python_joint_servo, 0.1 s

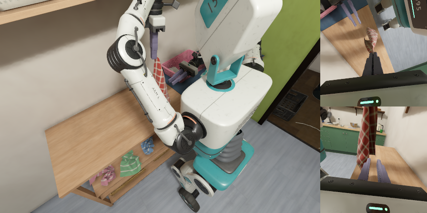R joints 86 70 -101 116 -11 37 -95, 408 -70 189, 8 97 -21, 100 -8 0, 22. L joints 146 8 -103 66 138 -116 -52, 379 64 437, 2 15 -99, -94 35 3, 2. Torso joints 301. Base. Camera -118 419 773, 54 -38 -75, -66 -75 -9
right.servo_j([1.502, 1.213, -1.767, 2.030, -0.199, 0.638, -1.658])
right.gripper.move(0.022)
left.servo_j([2.552, 0.135, -1.801, 1.145, 2.402, -2.017, -0.912])
left.gripper.move(0.002)
torso.move(0.301)
base.move(0.000, 0.000, 0.000)

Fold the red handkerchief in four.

right.servo_j([1.507, 1.104, -1.764, 1.945, -0.184, 0.667, -1.661])
left.servo_j([2.552, 0.134, -1.801, 1.143, 2.402, -2.019, -0.912])
left.gripper.move(0.005)
